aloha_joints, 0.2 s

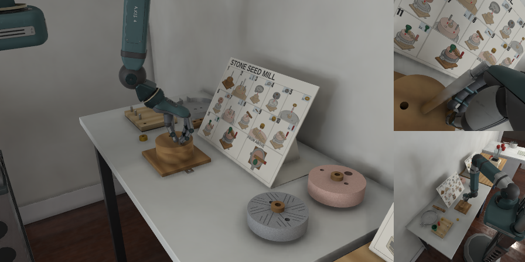R joints 27 73 118 -48 0, 442 -177 93, 0 0 -100, 89 -45 0, 5, tips 15 37 125, 25 57 126, 6 57 125. Torso joints 959. Base. Camera 16 -1100 579, 43 80 -42, 87 -49 -5
[0.471, 1.274, 2.051, -0.830, -0.003, 0.05, 0.015, 0.037, 0.125, 0.025, 0.057, 0.126, 0.006, 0.057, 0.125, 0.959, 0.000, 0.000, 0.000]

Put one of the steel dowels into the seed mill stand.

[0.472, 1.274, 2.051, -0.830, -0.004, 0.22, 0.015, 0.029, 0.125, 0.025, 0.065, 0.126, 0.006, 0.065, 0.125, 0.959, 0.000, 0.000, 0.000]
